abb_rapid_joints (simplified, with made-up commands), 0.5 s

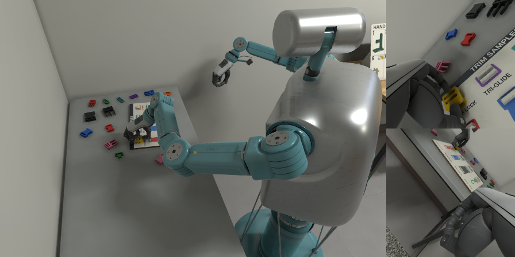R joints 42 57 -23 91 88 -74 -46, 522 -355 52, 0 0 -100, 53 85 0, 0, tips 18 39 106, 19 51 108, 6 44 69. L joints 73 10 -65 66 19 -91 85, 660 129 15, 0 0 -100, -78 -63 0, 15, tips 17 -26 107, 18 -67 108, 7 -45 63. Torso joints 210. Base. Camera 68 758 852, 35 -65 -67, -87 -49 2
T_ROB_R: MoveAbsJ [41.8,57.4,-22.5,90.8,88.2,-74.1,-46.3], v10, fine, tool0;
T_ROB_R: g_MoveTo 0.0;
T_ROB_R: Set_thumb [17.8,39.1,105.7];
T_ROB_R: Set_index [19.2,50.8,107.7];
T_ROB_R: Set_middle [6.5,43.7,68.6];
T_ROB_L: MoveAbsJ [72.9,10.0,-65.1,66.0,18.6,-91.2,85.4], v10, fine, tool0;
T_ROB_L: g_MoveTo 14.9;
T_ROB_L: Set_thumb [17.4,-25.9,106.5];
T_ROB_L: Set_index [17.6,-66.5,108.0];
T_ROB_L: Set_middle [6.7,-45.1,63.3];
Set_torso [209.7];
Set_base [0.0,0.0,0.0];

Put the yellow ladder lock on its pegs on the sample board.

T_ROB_R: g_MoveTo 0.1;
T_ROB_R: Set_thumb [17.9,40.8,105.6];
T_ROB_R: Set_index [19.4,49.2,106.9];
T_ROB_R: Set_middle [6.4,43.7,69.0];
T_ROB_L: MoveAbsJ [72.4,9.7,-65.3,65.2,18.3,-90.3,85.5], v20, fine, tool0;
T_ROB_L: g_MoveTo 0.1;
T_ROB_L: Set_thumb [17.0,-29.3,104.5];
T_ROB_L: Set_index [18.6,-60.1,105.4];
T_ROB_L: Set_middle [6.7,-45.2,63.2];
